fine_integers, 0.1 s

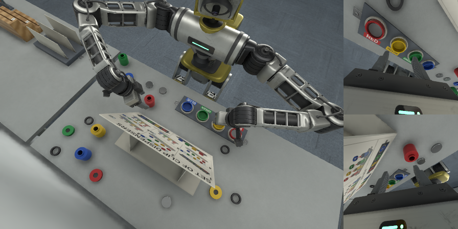R 375 -109 134, -34 27 -90, -63 -77 0, 66. L 263 235 103, -26 -12 -96, 43 -90 0, 62. Base. Camera 611 156 744, -36 -19 -91, -53 85 4
37495,-10888,13399,-27542,9877,6323,6640,26343,23471,10273,29729,6731,-4299,6179,0,0,0

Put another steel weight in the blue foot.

37498,-10900,13401,-27533,9875,6329,6640,26937,19175,10233,30553,4481,-3558,6178,-2,-2,0
